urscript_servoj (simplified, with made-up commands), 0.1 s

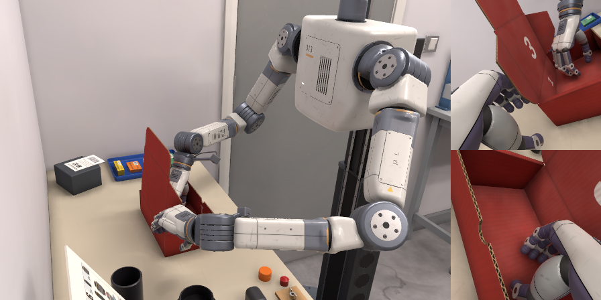R joints 12 27 -32 97 40 -56 -17, 487 -122 17, 1 0 -100, 69 72 1, 40, tips 15 21 123, 21 76 125, 4 76 125, -13 78 122, -27 80 109. L joints 25 31 -32 81 96 -55 -67, 551 110 107, 11 -44 -89, -31 84 -45, 47, tips 15 -16 124, 20 -78 125, 4 -78 125, -12 -78 121, -28 -80 109. Torso joints 791. Base. Camera 754 904 710, -34 -84 -41, -93 36 4
right: servoj([0.2063, 0.4749, -0.5649, 1.6947, 0.6925, -0.9840, -0.3047])
right: rq_move(149)
right: set_thumb([0.015, 0.021, 0.123])
right: set_index([0.021, 0.076, 0.125])
right: set_middle([0.004, 0.076, 0.125])
right: set_ring([-0.013, 0.078, 0.122])
right: set_little([-0.027, 0.080, 0.109])
left: servoj([0.4394, 0.5455, -0.5580, 1.4161, 1.6793, -0.9629, -1.1763])
left: rq_move(129)
left: set_thumb([0.015, -0.016, 0.124])
left: set_index([0.020, -0.078, 0.125])
left: set_middle([0.004, -0.078, 0.125])
left: set_ring([-0.012, -0.078, 0.121])
left: set_little([-0.028, -0.080, 0.109])
set_torso([0.791])
set_base([0.000, 0.000, 0.0000])

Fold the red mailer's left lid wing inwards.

right: servoj([0.2015, 0.4733, -0.5719, 1.6642, 0.6996, -0.9664, -0.3254])
right: rq_move(134)
right: set_thumb([0.015, 0.017, 0.124])
right: set_index([0.020, 0.076, 0.125])
right: set_middle([0.004, 0.077, 0.125])
left: servoj([0.3329, 0.6357, -0.6152, 1.7201, 1.3113, -0.7477, -0.7156])
left: set_index([0.021, -0.078, 0.126])
left: set_middle([0.004, -0.078, 0.126])
left: set_little([-0.027, -0.080, 0.109])
